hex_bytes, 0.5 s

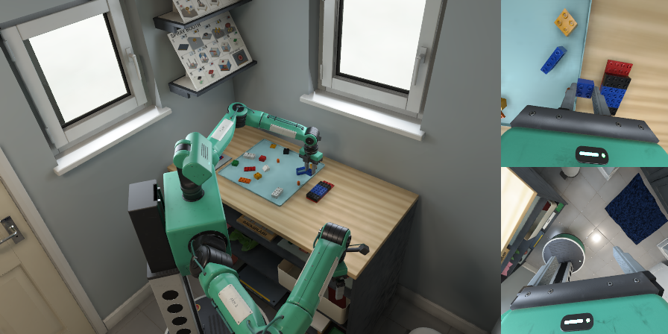R 171 1103 778, 0 100 0, 20 0 -98, 110. L 196 1290 1571, -1 100 0, 74 1 -67, 30. Base. Camera 1374, -5 62 78, 100 8 0

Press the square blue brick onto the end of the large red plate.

80280C8058008008000009A6BA59167FF8077E1D7B800800800
